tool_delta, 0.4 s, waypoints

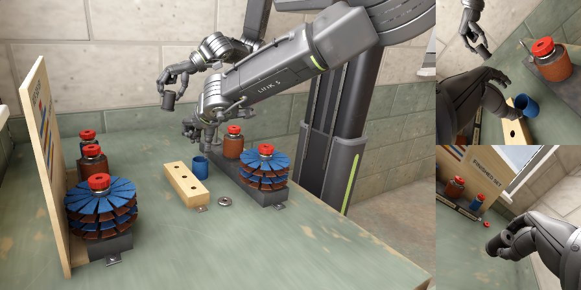R -137 183 803, -32 94 -9, -91 -33 -26, 30, tips 13 16 104, 20 60 105, 6 58 105, -9 35 47, -18 35 43. L -33 270 629, -8 98 17, 43 19 -89, 57, tips 13 -4 105, 20 -74 105, 5 -73 105, -8 -34 55, -18 -33 50. Base. Camera 358, 1 39 92, 100 -4 0

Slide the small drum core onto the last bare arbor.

R563375457516507476485t501515497i500492498m500494498r500500500l500500500 L500500500500500500501t500500500i500500500m499499500r500500499l500500500 B500500500
